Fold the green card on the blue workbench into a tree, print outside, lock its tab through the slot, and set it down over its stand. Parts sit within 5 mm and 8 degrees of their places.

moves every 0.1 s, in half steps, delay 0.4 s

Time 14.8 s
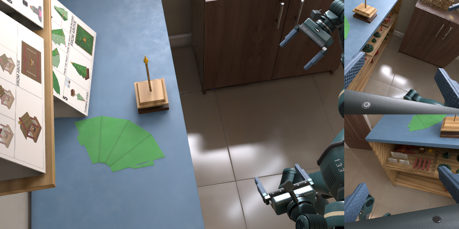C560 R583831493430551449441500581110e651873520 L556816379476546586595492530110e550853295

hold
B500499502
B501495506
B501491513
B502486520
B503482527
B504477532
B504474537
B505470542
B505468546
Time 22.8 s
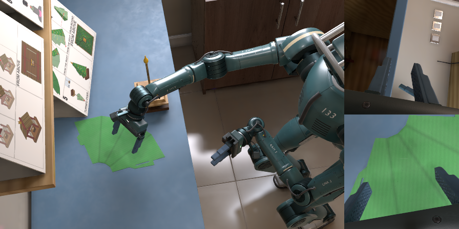C560 R433885441464587465430500572100e516847498 L514895424426500433500400500033e595903399

R491532509497508501500
R492542507497508501500
R495542506500506500500
R496534503
R499526502
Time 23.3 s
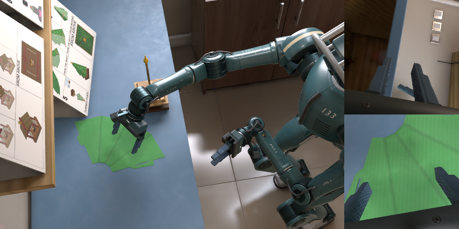C560 R432888442463586466433500574100e516849499 L514895424426500433500400500033e595903399

R500530500
R499532502
R499530502
R502528501
R505526498
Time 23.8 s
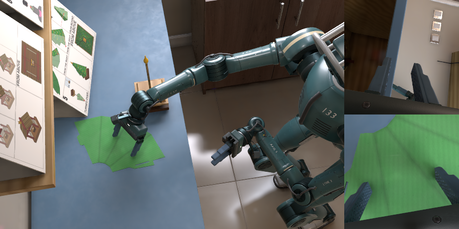C560 R431894443461586466435501576100e517851499 L514895424426500433500400500033e595903399

R511524492
R521524484504502497500
R532524475504504497500
R535524473505506498500
R537522473505504498500
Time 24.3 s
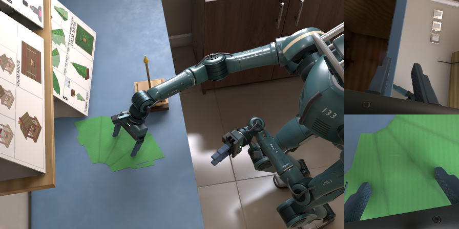C560 R431894442461585465435501576099e517852500 L514895424426500433500400500033e595903399

R539522474505504498500
R538522476504506497500
R541522475504506497500
R543522476506506496500
R543522479506508496500
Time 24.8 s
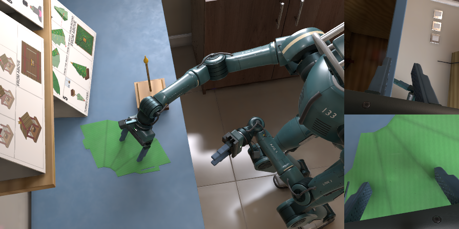C560 R438894437460585467438501578099e517855502 L514895424426500433500400500033e595903399

R546524478504508497500
R545524480504508497500
R544524481504508497500
R547522480504508495500
R549522481504508495500
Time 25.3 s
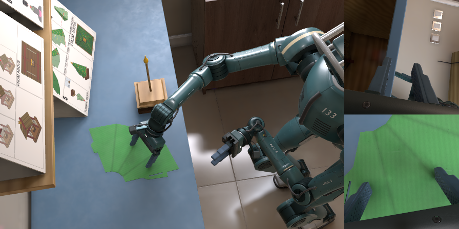C560 R448894432458586471444501583099e518857504 L514895424426500433500400500033e595903399

R551524482504510495500
R552524480504510497500
R553524481504510495500
R556524480504510495500
R557524479504510495500
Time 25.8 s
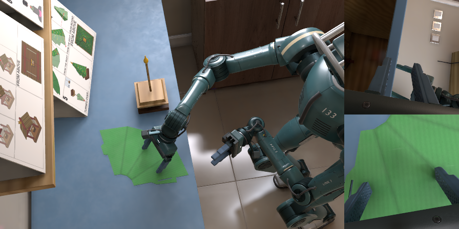C560 R459894427456586475451501587100e519860505 L514895424426500433500400500033e595903399

R557520479505510494500
R559520479505510494500
R553522481504510495500
R543522485503508495500
R532522489
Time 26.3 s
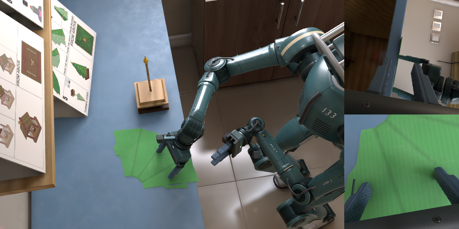C560 R471894422453586480461501592099e519862503 L514895424426500433500400500033e595903399

R521522493
hold
R507522499503500495500
hold
R507520499 L496500498500498500500
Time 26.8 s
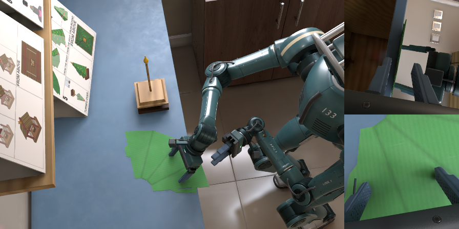C560 R480894419453587483468501595100e520864499 L514895424426500433500400500033e595903399

R505512504 L485500495500492500500
R502500510 L469500490500486500500
R498484519 L458500482500482500500
R493468523 L454498476500482500492
R491460522 L457498470500488500500
R492464521 L465500467501494498492
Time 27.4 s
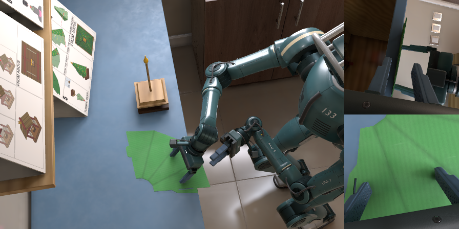C560 R481894419454587484468501595100e520864499 L512895423429500430500400500033e594902400

R492472516 L474502472
R495480511 L482502482500498500500
L491502491
hold
R500500500
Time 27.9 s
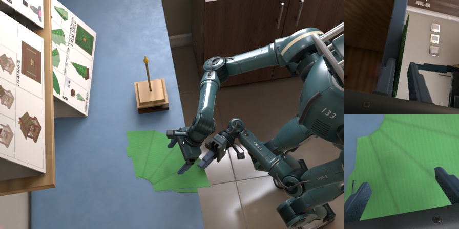C560 R479885425455588484468500595100e519860503 L501895415437500422500400500020e587897404

L502500501500502500480
hold
L500500500500500500500
hold
hold
hold
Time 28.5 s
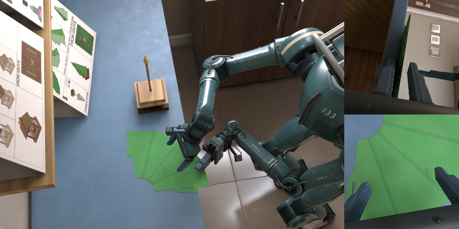C560 R479884425455588484468500595100e518859503 L500895414437500422500400500015e586897404

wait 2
R497496512494488504497
R493488523487472509492
R490482540480458515500
R494476548475448519485 L500498500
R501472558470446521500 L499490497
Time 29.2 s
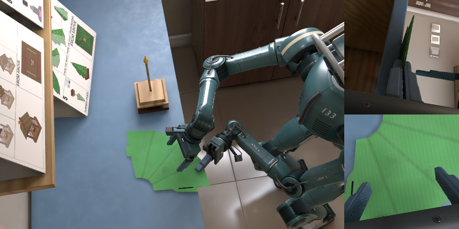C560 R479884425455588484467501594100e518859505 L499895414438500422500400500001e586896404

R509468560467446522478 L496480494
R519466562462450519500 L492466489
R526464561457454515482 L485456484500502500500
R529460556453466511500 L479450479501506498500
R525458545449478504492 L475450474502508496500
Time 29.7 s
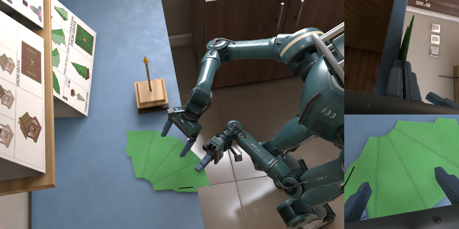C560 R478879436456575451434510575097e523862530 L499894414437500422500400500001e586896404

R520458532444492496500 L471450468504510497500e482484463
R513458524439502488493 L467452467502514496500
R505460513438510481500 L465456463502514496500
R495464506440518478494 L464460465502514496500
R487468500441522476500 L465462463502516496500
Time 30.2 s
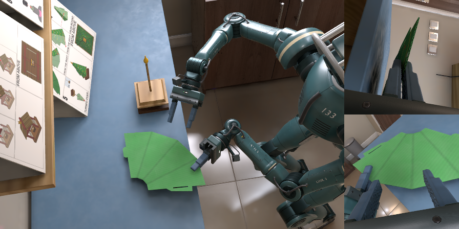C560 R485867452472537412411525539062e544861561 L494881409434502425498400499002e582893397

R482472500443526475494 L465466463502516496500
R477476498447528472500 L465466463502516496500
R471478495448530470494 L464466465500516496500
R464482492448530470500 L463466462500516496500
R456484490450532469496 L462466459500518496500
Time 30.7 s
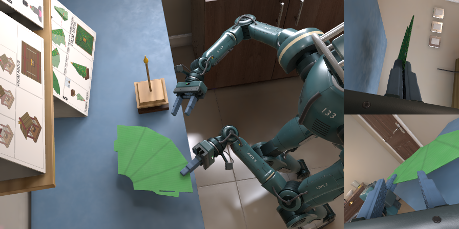C560 R485858454463496407422555529049e552873562 L486871400425505434495400498001e580890389

R449486486456534463500 L460464459500520496500
R443486484463534458500 L459460456500522496500
R441488480470532452500 L459460456500522496500
R439490475479530448500 L462460459502522496500
R444490473488524446500 L466462464502522496500
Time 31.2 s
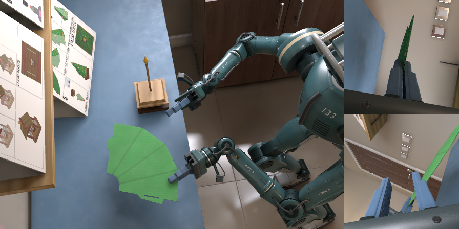C560 R474852453432469434451586511033e551886548 L475861389415509448490400498001e577883377

R454492476495518446500 L471464468499522497500
R468494483498512457500 L480472477499516497500
R479496488499508471500 L487480485501510498500
R489498495499504484500
hold
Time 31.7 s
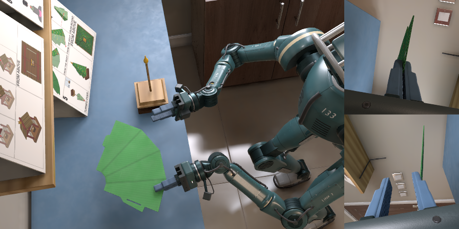C560 R459849447408496460496600499033e533879531 L464850378407512466487401500001e576874366

hold
R479508497501498498500 L500500500
R459516489500498496495
R444518482500498496500
R442516481499498497492
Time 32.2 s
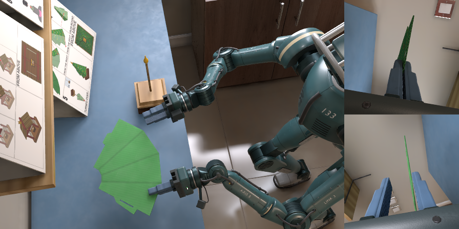C560 R455848444407513465515599498033e529876526 L462846376405513473486401501001e576872364

R452512484
R468506487
R486502493
hold
hold
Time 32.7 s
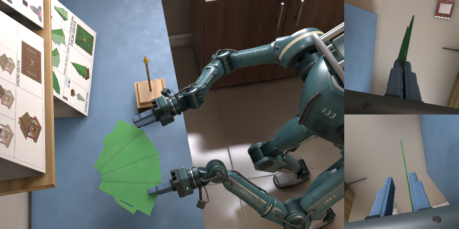C560 R444852441408516463517598499023e527874521 L462846376405513472486401501001e576872364

R500500500503500499477
hold
R500500500500500500500
hold
hold
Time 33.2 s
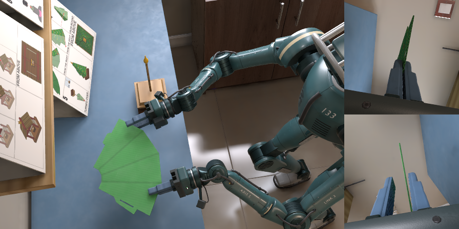C560 R440853440408516463518598499018e525873519 L462846376405513472486401501001e576872364

hold
R502500501506500505500 L498496499493502501500
R504498500514500511500 L498496499483506503500
R507496499524502520500 L496494498471510504500
R509494500532502526500 L495492502462512504500
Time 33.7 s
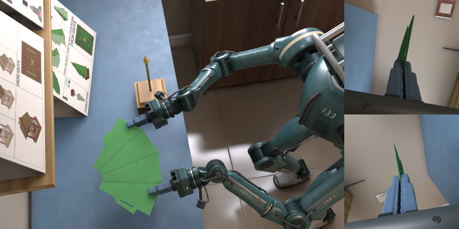C560 R440853440408516463517598498001e526873519 L462847376405514472485401501001e576872364

R512494499539502530500 L494492504456514503500
R513492495541502531500 L494490504454514504500
R515492492541502531500 L493490505453516506500
R515492492542500529500 L492492507453516506500
R514494489543500530500 L491492509453516506500
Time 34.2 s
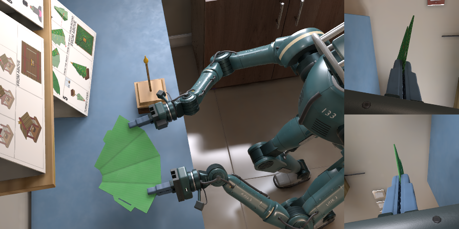C560 R442851440406505467498598521001e526874520 L461845376403506478488405530001e577869359

R515494487543500530500 L493492510452516508500
R516496485544500528500 L494492513454516509500
R517494484545498526500 L493492514454518509500
R516494481545498526500 L494490517454518509500
R514496480546500524500 L494492517454518509500
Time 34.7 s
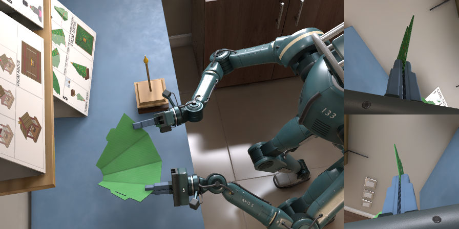C560 R446849437405490469475582551002e526873521 L459843378401496491497424565001e579864353

R514498480546500524500 L495494520453518511500
R515496478546500524500 L497492521453520511500
R514498476547500523500 L499492521455520511500
R514496476548500521500e487466505 L498494523455520511500
R512498475548500521500e487464505 L499496526455522511500
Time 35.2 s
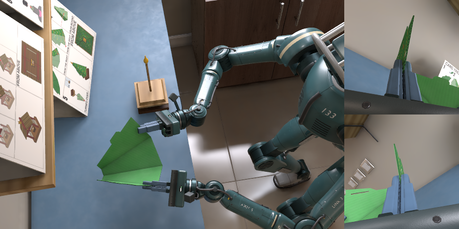C560 R450847433409479463458547578001e524869523 L457842382401490509512460591001e580858349

R511498477548500521500e488464503 L499494526455522511500
R510500474549500519500 L500496527455522510500
R510500474547500518500 L502496528457522511500
R508500475547500518500 L503496526456524512500
R508500475546498515500 L503498526456524512500
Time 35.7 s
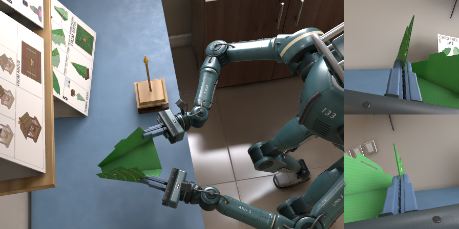C560 R454846427414477454453501588001e522863523 L456840387405490529529504596002e579852348

R506500478542498514500 L506496525462522510500
R504500482535498510500 L507496521470520508500
R502500487525498508500 L506498516478516505500
R498500490516498503500 L505498513488514503500
R498500495508498502500 L506498512496510500500
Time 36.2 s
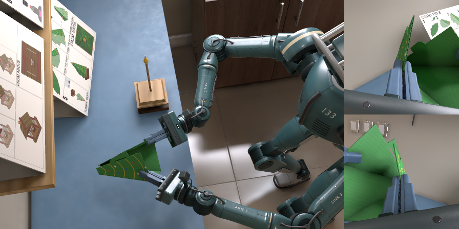C560 R457845420418484445457454578001e518852523 L455840393412497547540548578002e576848350

hold
hold
hold
R497496501499500497500
R499492506502502496500
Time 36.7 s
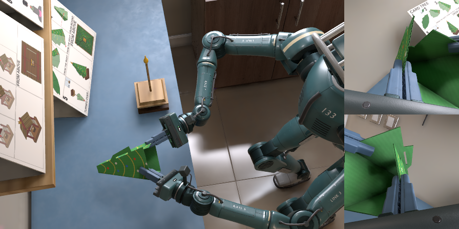C560 R458845418419488443459441570001e517848523 L455840394415501552543559568002e575846351

R500488509502502496500
R499488511502500496500
R502488510502500496500 L503500504503504499500
R502490510501502498500
R502492505
R501496503500500500500
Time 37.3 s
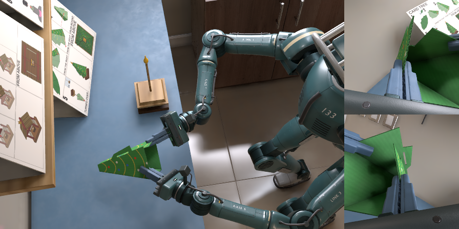C560 R458844419418490444459441570001e517847523 L456839395415501553543559568002e575846351

hold
L501504498499500497500
hold
L498502499
hold
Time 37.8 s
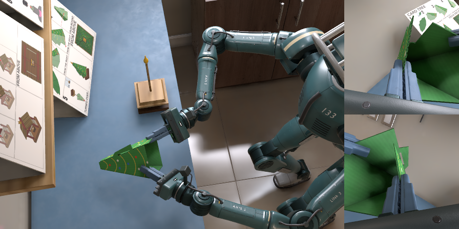C560 R459842421417493444459441569001e517845525 L456839395416500555544558568001e575847351

hold
hold
R501498498497502501500
R502496496494502499500
R500496496496502500500
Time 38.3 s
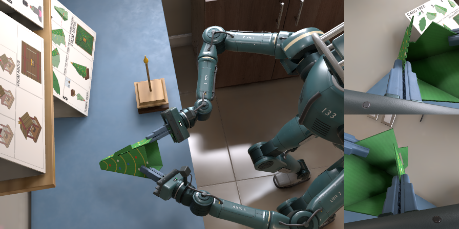C560 R459843421417493445459441569001e517845525 L456839395416500555545558568001e575847351

R501492494500502500500
R499490493501502498500
R499490493501502498500
R498492495501502498500
R498492495
R499494497
